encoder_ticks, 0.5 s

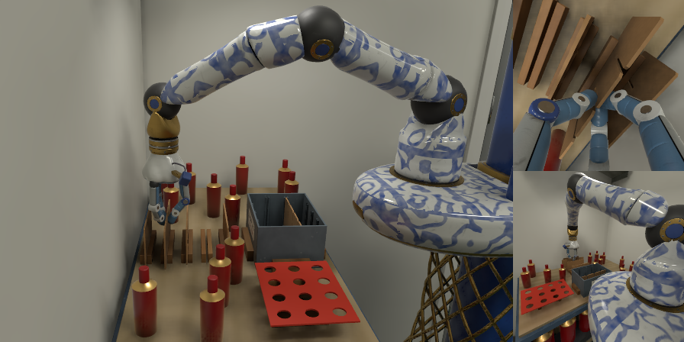R joints -20 63 -38 70 39 60 -22, 642 -6 92, 0 0 -100, 100 0 0, 1, tips 0 -10 147, 6 4 147, -6 4 146. Torso joints 578. Base. Camera 583 880 485, -14 -94 -31, -99 14 4
1823,2768,1615,2844,2497,2727,1794,1,0,-10,147,6,4,147,-6,4,146,578,0,0,2048

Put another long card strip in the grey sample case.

1792,2645,1576,2877,2442,2813,1811,9,0,7,137,-12,-7,132,13,-8,132,578,0,0,2048
